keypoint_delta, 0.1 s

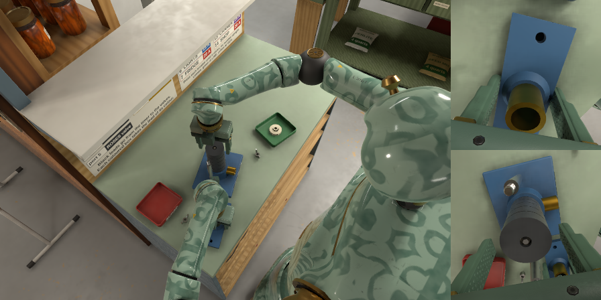R -73 772 489, 0 100 0, 96 0 -27, 76. L -76 929 303, 0 100 0, 96 1 -27, 58. Base. Camera 942, -4 85 53, 100 5 0

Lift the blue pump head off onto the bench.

R501511500500499500500499500 L500499500490499503510499497
